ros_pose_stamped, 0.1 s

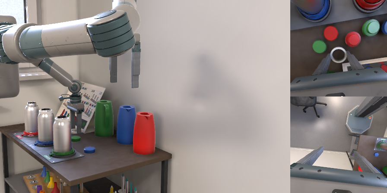R 398 -390 445, 0 0 -100, 0 100 0, 128. L 592 447 36, 0 0 -100, -4 100 0, 65. Base. Camera -243 -1421 626, 57 80 -19, 82 -58 2
right_pose: {position: {x: 0.3979, y: -0.3895, z: 0.4455}, orientation: {x: 0.001, y: -1.000, z: 0.002, w: 0.001}}
right_gripper: {position: 0.1280}
left_pose: {position: {x: 0.5917, y: 0.4467, z: 0.0358}, orientation: {x: -0.018, y: 1.000, z: 0.000, w: 0.001}}
left_gripper: {position: 0.0652}
base: {forward: 0.0000, left: 0.0000, turn_left: 0.000}

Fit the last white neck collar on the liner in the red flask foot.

right_pose: {position: {x: 0.3974, y: -0.3895, z: 0.4456}, orientation: {x: 0.001, y: -1.000, z: 0.001, w: 0.001}}
left_pose: {position: {x: 0.5785, y: 0.4556, z: 0.0879}, orientation: {x: -0.017, y: 1.000, z: 0.000, w: 0.000}}
left_gripper: {position: 0.0552}
base: {forward: 0.0000, left: -0.0001, turn_left: -0.001}
